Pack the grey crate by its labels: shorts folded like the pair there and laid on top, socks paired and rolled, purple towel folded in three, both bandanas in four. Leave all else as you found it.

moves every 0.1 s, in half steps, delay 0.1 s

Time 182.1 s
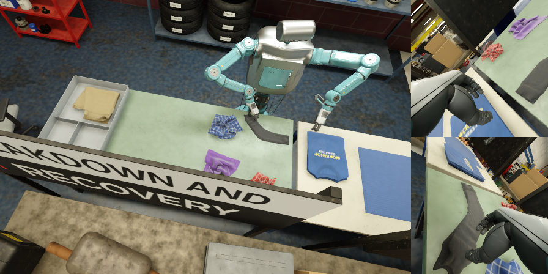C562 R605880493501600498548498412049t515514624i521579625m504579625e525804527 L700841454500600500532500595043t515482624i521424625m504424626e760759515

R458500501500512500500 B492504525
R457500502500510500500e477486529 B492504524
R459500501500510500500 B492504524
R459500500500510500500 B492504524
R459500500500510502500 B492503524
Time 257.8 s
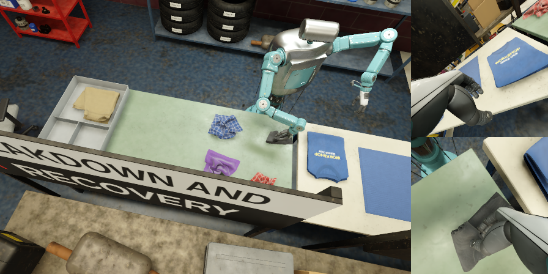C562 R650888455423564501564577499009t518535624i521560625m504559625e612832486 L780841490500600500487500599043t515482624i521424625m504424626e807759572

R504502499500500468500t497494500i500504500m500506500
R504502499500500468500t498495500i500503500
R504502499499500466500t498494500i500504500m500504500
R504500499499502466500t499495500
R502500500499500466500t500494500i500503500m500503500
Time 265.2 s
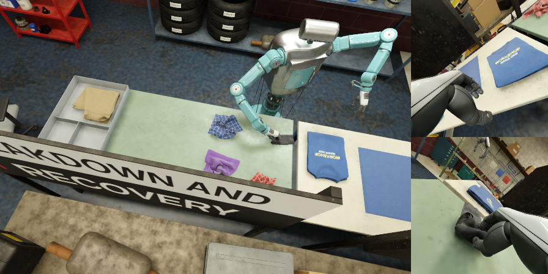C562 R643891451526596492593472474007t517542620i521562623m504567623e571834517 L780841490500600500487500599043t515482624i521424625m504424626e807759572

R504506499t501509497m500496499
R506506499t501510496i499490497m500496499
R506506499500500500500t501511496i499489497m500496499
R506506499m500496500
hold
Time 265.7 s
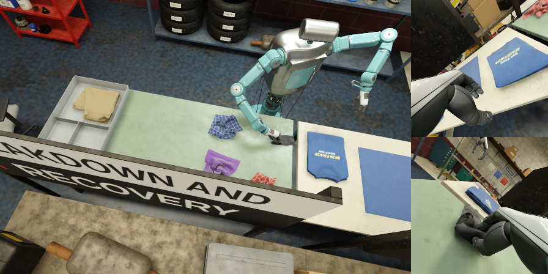C562 R645891451529595492592470474005t517542621i521561624m504564623e573835517 L780841490500600500487500599043t515482624i521424625m504424626e807759572

R504506499t501512495i500488496m500496499
R504506501m500496499
Rt501513495
Rm500496499
hold
Ri499487496
Rm500496499
hold
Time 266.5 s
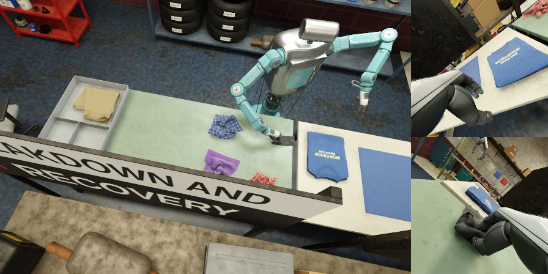C562 R645891451529595492592470474004t517542621i521561625m504563624e573835517 L780841491500600500487500599043t515482624i521424625m504424626e807759572

Rt501514495m500495499
R500506500i499487495m500495498
hold
Rt501515494i499486495
hold
R498500500
R492498501501500504500
R484494500503498510500
R474486500504496516500i500485495
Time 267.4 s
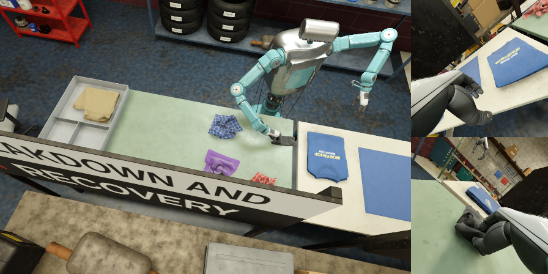C562 R644891451527596492592472474004t517542622i520561625m504562624e572835517 L780841490500600500487500599043t515482624i521424625m504424626e807759572

R468478500505496520500
R472476502507496521500
R482476500507496523500m501495498
R496480499505494525500t501516493
R504482499506494529500
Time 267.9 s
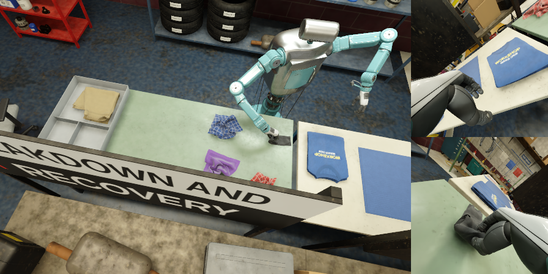C562 R637885451509600498597491477004t517542622i521560625m504561624e569827513 L780841490500600500487500599043t515482624i521424625m504424626e807759572

R510484499506494531500
R512484498506494531500
R516486500506494531500
R516488500506494531500
R518490500506494531500
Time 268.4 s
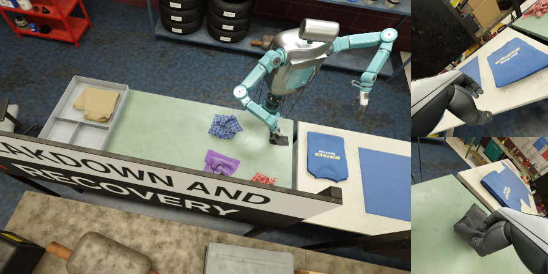C562 R639881451481598503596520482004t517541622i521560625m505561624e575826503 L780841490500600500487500599043t515482624i521424625m504424626e807759572

R518490500507494533500
R520492499505494534500i500486495m500495499
R520496499504494532500
R520498499504494532500i499486495
R518500502504494532500t500517493
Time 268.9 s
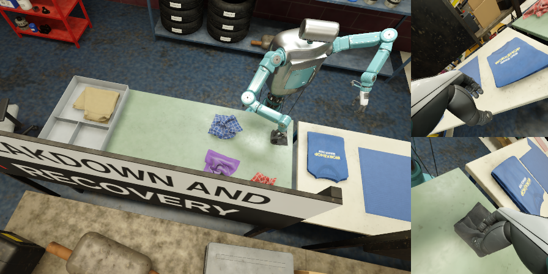C562 R643879451453588506587548489003t518541622i522559625m505560624e587827493 L780841490500600500487500599043t515482624i521424625m504424626e807759572

R518504502504492532500t500518493i499486495
R518506502502492532500
R520508501500492532500i499485494m500495498
R522510501500492532500
R522512501502492532500t500519492
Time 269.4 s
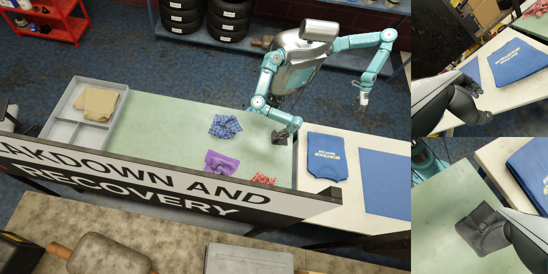C562 R647880451429570503570571495003t517541623i521559625m505560624e603828486 L780841490500600500487500599043t515482624i521424625m504424626e807759572

R522514501502492532500
R520516501502492532500
R520518501500492530500
R518516502499494524500
R514512502500496518500
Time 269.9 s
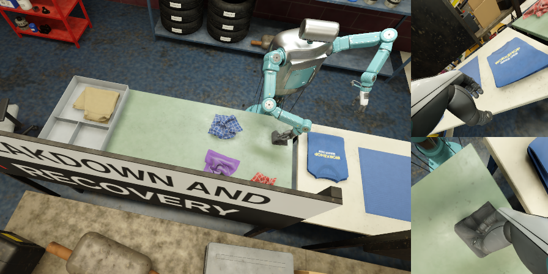C562 R652883452412547499547588501003t517540623i520559625m505559624e620829483 L780841490500600500487500599043t515482624i521424625m504424626e807759572

R506506501501498510500
hold
hold
hold
hold
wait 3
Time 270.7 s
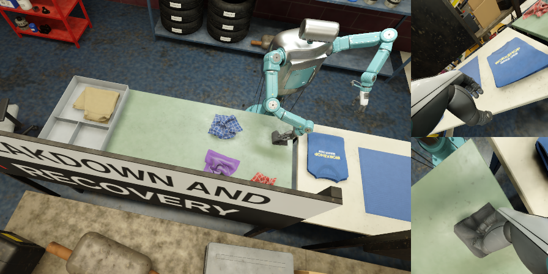C562 R653884452409542498542591501003t517540623i520558625m505559624e626829483 L780841490500600500487500599043t515482624i521424625m504424626e807759572

R510500501
R518500500500502498500
R522500499499506492500
R522502499498508486500
R520508499500506482500
R516510498499504478500
